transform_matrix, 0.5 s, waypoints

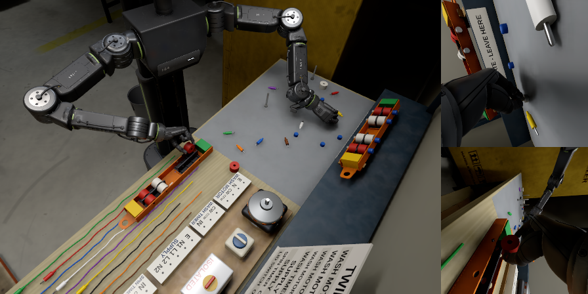R 428 -148 924, 62 28 -74, -26 95 14, 19, tips 12 17 104, 12 59 105, 5 37 53, -8 36 47, -18 35 42. L 616 440 884, 21 81 -54, -97 25 0, 2, tips 12 -29 104, 20 -43 106, 5 -45 105, -8 -35 47, -18 -35 43. Base. Camera 1012 -421 1748, -50 35 -79, 57 82 1
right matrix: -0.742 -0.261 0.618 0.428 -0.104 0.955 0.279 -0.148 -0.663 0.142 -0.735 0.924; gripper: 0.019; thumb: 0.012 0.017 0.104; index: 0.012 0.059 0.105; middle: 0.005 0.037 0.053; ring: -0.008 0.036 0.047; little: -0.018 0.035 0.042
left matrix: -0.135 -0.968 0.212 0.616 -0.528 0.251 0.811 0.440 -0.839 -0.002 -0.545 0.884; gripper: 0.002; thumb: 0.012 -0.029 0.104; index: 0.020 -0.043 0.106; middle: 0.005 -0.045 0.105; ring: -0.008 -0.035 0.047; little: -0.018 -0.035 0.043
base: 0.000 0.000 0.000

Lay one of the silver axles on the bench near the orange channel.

right matrix: -0.734 -0.263 0.627 0.432 -0.103 0.955 0.280 -0.146 -0.672 0.141 -0.727 0.918; gripper: 0.004; thumb: 0.014 0.037 0.099; index: 0.015 0.040 0.100
left matrix: -0.295 -0.935 0.199 0.607 -0.616 0.345 0.709 0.385 -0.731 0.086 -0.677 0.918; gripper: 0.000; thumb: 0.014 -0.040 0.101; index: 0.019 -0.041 0.104; middle: 0.005 -0.041 0.104; ring: -0.008 -0.036 0.047
